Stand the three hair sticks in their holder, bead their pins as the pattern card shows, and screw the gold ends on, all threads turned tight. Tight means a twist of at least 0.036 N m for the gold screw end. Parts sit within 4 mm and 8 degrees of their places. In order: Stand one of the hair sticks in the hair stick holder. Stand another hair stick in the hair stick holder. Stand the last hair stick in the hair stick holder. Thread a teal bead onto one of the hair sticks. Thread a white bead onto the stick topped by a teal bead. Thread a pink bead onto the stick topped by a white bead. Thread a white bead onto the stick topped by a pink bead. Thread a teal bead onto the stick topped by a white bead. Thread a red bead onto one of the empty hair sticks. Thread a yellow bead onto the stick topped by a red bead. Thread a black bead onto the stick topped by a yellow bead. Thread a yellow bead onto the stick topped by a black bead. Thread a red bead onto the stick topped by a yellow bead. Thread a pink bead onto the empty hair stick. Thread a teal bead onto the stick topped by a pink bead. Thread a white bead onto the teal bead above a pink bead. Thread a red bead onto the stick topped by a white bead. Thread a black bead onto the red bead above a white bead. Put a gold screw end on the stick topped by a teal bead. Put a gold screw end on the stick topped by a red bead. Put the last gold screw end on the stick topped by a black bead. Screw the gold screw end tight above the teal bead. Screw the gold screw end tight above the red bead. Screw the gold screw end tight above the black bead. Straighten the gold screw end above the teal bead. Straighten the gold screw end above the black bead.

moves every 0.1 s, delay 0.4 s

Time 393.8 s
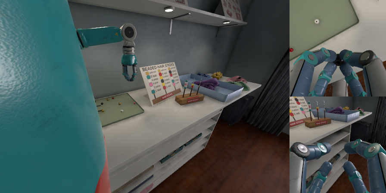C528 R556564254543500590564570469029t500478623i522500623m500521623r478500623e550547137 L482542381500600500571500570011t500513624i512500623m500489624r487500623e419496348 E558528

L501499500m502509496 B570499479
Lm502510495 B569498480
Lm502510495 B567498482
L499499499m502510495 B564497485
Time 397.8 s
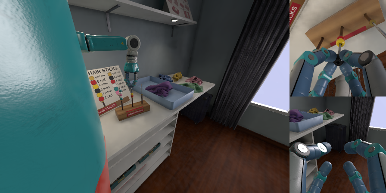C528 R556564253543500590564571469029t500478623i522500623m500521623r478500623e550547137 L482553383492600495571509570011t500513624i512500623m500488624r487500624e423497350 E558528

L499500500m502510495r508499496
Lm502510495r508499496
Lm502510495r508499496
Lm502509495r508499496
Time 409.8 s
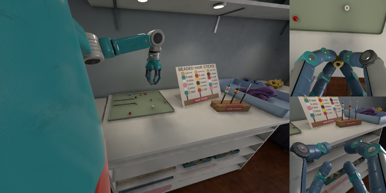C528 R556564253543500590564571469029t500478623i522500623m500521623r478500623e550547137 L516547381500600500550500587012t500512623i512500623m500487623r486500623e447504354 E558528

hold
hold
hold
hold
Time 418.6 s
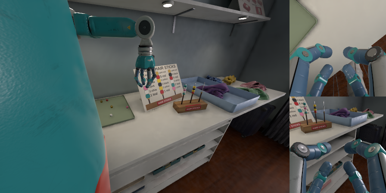C528 R556564254543500590564571469029t500478623i522500623m500521623r478500623e552547138 L502541356500600500592500538026t500520623i520500623m500480623r481500623e435483358 E558528

B486501524
hold
L504500501
hold
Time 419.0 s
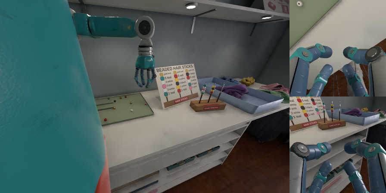C528 R556564254543500590564570469029t500478623i522500623m500521623r478500623e551547137 L502541356500600500592500538026t500520623i520500623m500480623r481500623e433483357 E558528

hold
L497498499
hold
hold
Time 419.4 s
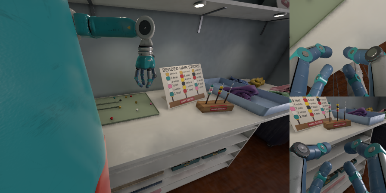C528 R556564253543500590564571469029t500478623i522500623m500521623r478500623e549547136 L503541356500600500592500538026t500520623i520500623m500480623r481500623e430483355 E558528

hold
hold
hold
Le501509499
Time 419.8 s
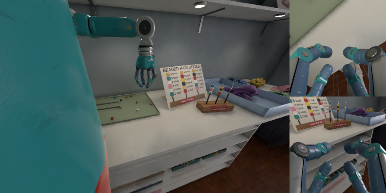C528 R556564254543500590564571469029t500478623i522500623m500521623r478500623e550547137 L503541356500600500592500538026t500520623i520500623m500480623r481500623e430483355 E558528

Le501521497
Le501530495
Le502533493
Le504533492
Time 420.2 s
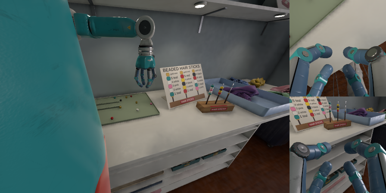C528 R556564254543500590564571469029t500478623i522500623m500521623r478500623e550547137 L503541356500600500592500538026t500520623i520500623m500480623r481500623e430483355 E558528

Le506530492
hold
hold
hold
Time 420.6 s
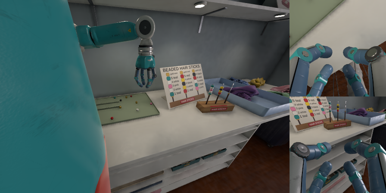C528 R556564253543500590564571469029t500478623i522500623m500521623r478500623e550547137 L503541356500600500592500538026t500520623i520500623m500480623r481500623e431495353 E558528

L498497500
L491484503e489482503
L481470506500499500500e479459505
L473463508500498500500e469440502
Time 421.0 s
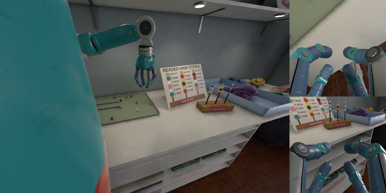C528 R556564254543500590564571469029t500478623i522500623m500521623r478500623e550547137 L503541356500600500592500538026t500520623i520500623m500480623r481500623e432502351 E558528

L468463510500498500500e467437495
L464478511500498500500e466459487
L462496513499498500500e468490483
L459510514499498500500
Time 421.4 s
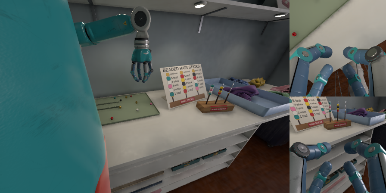C528 R556564254543500590564571469029t500478623i522500623m500521623r478500623e550547137 L497533358500600500592500539026t500520623i520500623m500480623r481500623e427494352 E558528

L456518516500498501500
L454522516500497501500
L455523515
L457522515500498500500
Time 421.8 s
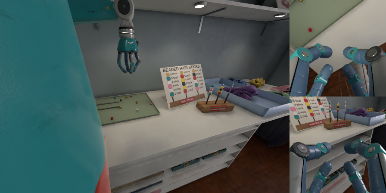C528 R556564254543500590564571469029t500478623i522500623m500521623r478500623e550547137 L482527364501600500591500542026t500520623i520500623m500480623r481500623e413477348 E558528

L461520513501498500500
L473514509
L488505504500499501500
L498500501
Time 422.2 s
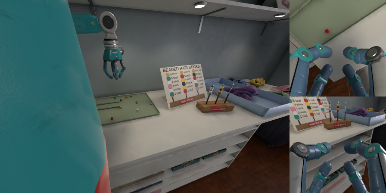C528 R556564254543500590564571469029t500478623i522500623m500521623r478500623e550547137 L462536370500600500589500545026t500520623i520500623m500480623r481500623e400486338 E558528

hold
hold
hold
L500513497
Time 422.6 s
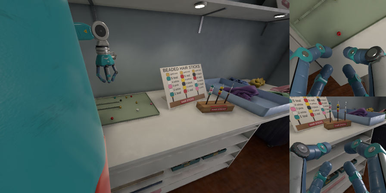C528 R556564254543500590564571469029t500478623i522500623m500521623r478500623e550547137 L453541374500600500588500547026t500520623i520500623m500480623r481500623e395490331 E558528

L499528494
L498539492
L498542492
L498544491
L498544491
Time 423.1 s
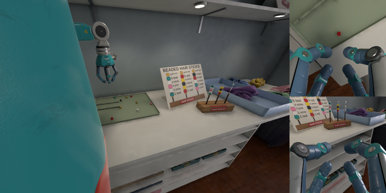C528 R556564254543500590564571469029t500478623i522500623m500521623r478500623e550547137 L453543373500600500588500547026t500520623i520500623m500480623r481500623e395490331 E558528

L498544491
L498544491
L498539492501501500500
L498533493e504520491
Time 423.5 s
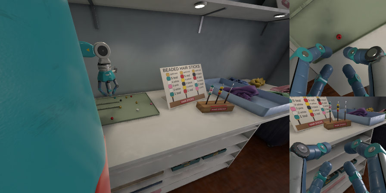C528 R556564254543500590564571469029t500478623i522500623m500521623r478500623e550547137 L452562370500600500588500547026t500520623i520500623m500480623r481500623e394497328 E558528

L499519496
hold
hold
hold
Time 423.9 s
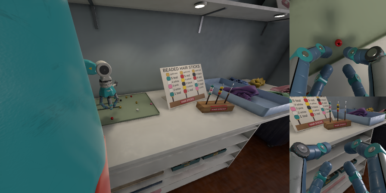C528 R556564254543500590564571469029t500478623i522500623m500521623r478500623e550547137 L452580366500600500588500547026t500520623i520500623m500480623r481500623e396506325 E558528

L500509499
L500519498499499500500
L500522499
L500518500
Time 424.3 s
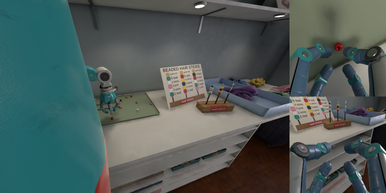C528 R556564254543500590564571469029t500478623i522500623m500521623r478500623e550547137 L451585365500600500589500546026t500520623i520500623m500480623r481500623e397509324 E558528

L500516499
L499514499
L499508500
hold
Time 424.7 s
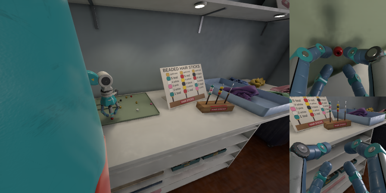C528 R556564254543500590564571469029t500478623i522500623m500521623r478500623e550547137 L451592365500600500588500547026t500520623i520500623m500480623r481500623e398513323 E558528

hold
hold
Lt500496500i495500500m500505500r505500500
hold
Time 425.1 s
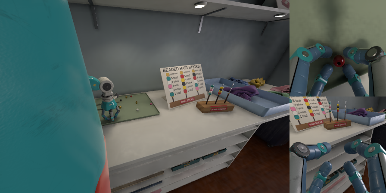C528 R556564254543500590564571469029t500478623i522500623m500521623r478500623e550547137 L451598364500600500588500547026t500520623i520500623m500480623r481500623e400516323 E558528

Li495500500m500505500r505500500
Lt500496501i495500500m500505500r505500500
Li495500500m500505500r505500500
Lt500496500i495500500m500505500r505500500
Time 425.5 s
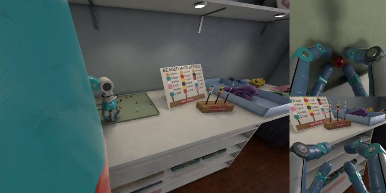C528 R556564254543500590564571469029t500478623i522500623m500521623r478500623e550547137 L451598364500600500588500547024t500519623i519500623m500481623r481500623e400516323 E558528

Lt500498499i497500499m500502499r503500499
Lt500495497i492500496m500507496r508500496
L500492500i492500495m500508495r508500495
L500478500m500507496
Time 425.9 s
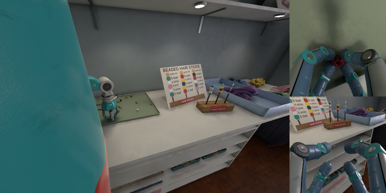C528 R556564254543500590564571469029t500478623i522500623m500521623r478500623e550547137 L451598364500600500588500547014t500514624i514500624m500486624r486500624e400516323 E558528

L500463500500498500500
L500454499500494500500e488480502
L503451500500492500500i493500497r507500497e490481503
L508451501500492500500e495483506
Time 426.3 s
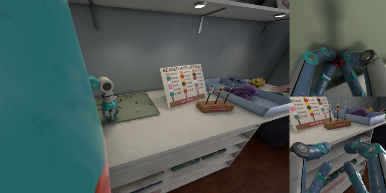C528 R556564254543500590564571469029t500478623i522500623m500521623r478500623e550547137 L451597364500600500588500547012t500513623i513500624m500488623r488500623e400515323 E558528

L517455503500492500500
L528462505500492500500
L536468507500492500500
L540471508500492500500
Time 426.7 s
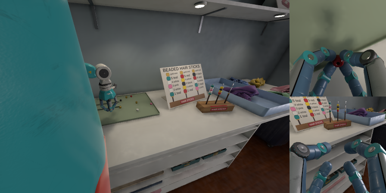C528 R556564254543500590564571469029t500478623i522500623m500521623r478500623e550547137 L452579364500600500585500553012t500513623i513500623m500488623r488500623e395507324 E558528

L541473507499493500500
L541473507499493500500
L541473508500492500500
L541474508500493499500e536494524
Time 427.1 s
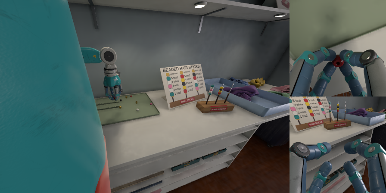C528 R556564254543500590564571469029t500478623i522500623m500521623r478500623e550547137 L463562367500600500578500563012t500513623i513500623m500488623r487500623e400503332 E558528

L539474507500493499500e534488523
L535476506500493500500e531483521
L525483505500495500500e521485514
L511492502
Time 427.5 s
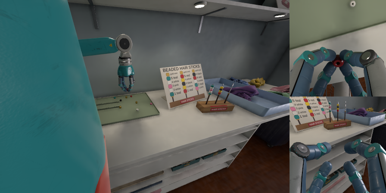C528 R556564254543500590564571469029t500478623i522500623m500521623r478500623e550547137 L481551370500600500570501571012t500513623i513500623m500488623r487500623e414503343 E558528

L502497500
hold
hold
hold
